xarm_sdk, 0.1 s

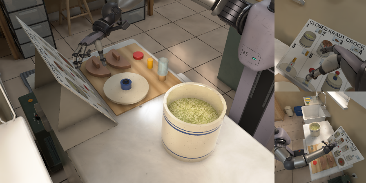R 658 -207 155, 27 50 -82, 94 6 34, 81, tips 13 -11 103, 20 89 104, 5 90 105, -9 34 55. Base. Camera 875 481 684, -36 -64 -68, -86 51 -2
arm.set_servo_cartesian([657.5, -207.0, 154.9, 157.5, -26.8, 104.0])
arm.set_gripper_position(850)
arm.move_thumb(12.6, -10.6, 103.2)
arm.move_index(19.8, 88.9, 104.3)
arm.move_middle(5.3, 89.6, 105.3)
arm.move_ring(-8.6, 33.8, 55.3)
base.move(0.0, 0.0, 0.0)

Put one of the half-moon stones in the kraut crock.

arm.set_servo_cartesian([634.6, -269.4, 118.1, 168.4, -14.8, 99.6])
arm.move_thumb(12.5, -10.3, 103.3)
arm.move_middle(4.8, 89.6, 105.3)
arm.move_ring(-8.6, 33.8, 55.2)
